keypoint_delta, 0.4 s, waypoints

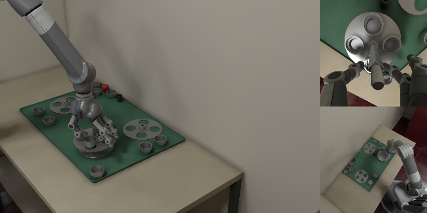R -275 899 1348, 3 100 0, 97 -3 -24, 47, tips 0 -37 176, 30 99 175, 0 34 178, -30 98 175. Base. Camera 999, 0 49 87, 100 0 0

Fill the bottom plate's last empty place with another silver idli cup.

R501501501512500496484501504t500515496i500495501m500478494r500497501 B500500500
